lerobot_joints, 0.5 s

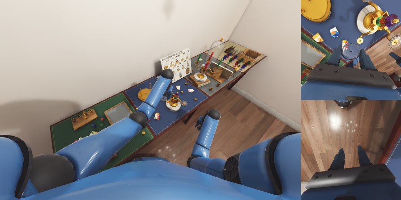R joints 31 2 102 0 -104 10, 394 -406 824, 0 0 -100, 66 75 0, 41. L joints -33 45 66 1 -111 -165, 574 -112 995, -1 -2 -100, -33 -95 2, 54. Torso joints 706. Base. Head -1 54. Camera 103 -1 1621, 58 -1 -81, -1 -100 0
{"right_j1.pos": 31.2, "right_j2.pos": 1.9, "right_j3.pos": 101.8, "right_j4.pos": 0.0, "right_j5.pos": -103.6, "right_j6.pos": 10.1, "right_grip.pos": 44, "left_j1.pos": -33.1, "left_j2.pos": 44.9, "left_j3.pos": 66.2, "left_j4.pos": 1.3, "left_j5.pos": -110.7, "left_j6.pos": -165.4, "left_grip.pos": 58, "t1.pos": 705.6, "forward.pos": 0.0, "left.pos": 0.0, "turn_left.pos": 0.0, "pan.pos": -0.6, "tilt.pos": 54.4}

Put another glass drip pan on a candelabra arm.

{"right_j1.pos": 31.3, "right_j2.pos": 1.9, "right_j3.pos": 101.7, "right_j4.pos": 0.0, "right_j5.pos": -103.6, "right_j6.pos": 10.0, "right_grip.pos": 44, "left_j1.pos": -36.3, "left_j2.pos": 48.1, "left_j3.pos": 60.3, "left_j4.pos": 0.1, "left_j5.pos": -108.3, "left_j6.pos": -165.2, "left_grip.pos": 53, "t1.pos": 705.6, "forward.pos": 0.0, "left.pos": 0.2, "turn_left.pos": 0.0, "pan.pos": -0.5, "tilt.pos": 54.4}
